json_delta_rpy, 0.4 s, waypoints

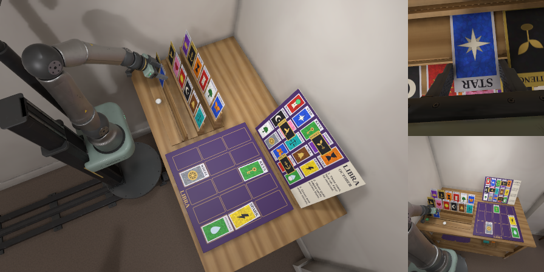R 416 175 905, 64 -1 -77, 2 100 0, 67. Camera 301 -595 1860, 16 35 -92, 91 -41 0

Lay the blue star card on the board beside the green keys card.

{"arm": {"position": {"x": -4.1, "y": -9.1, "z": 50.0}, "grip": 0.59}}
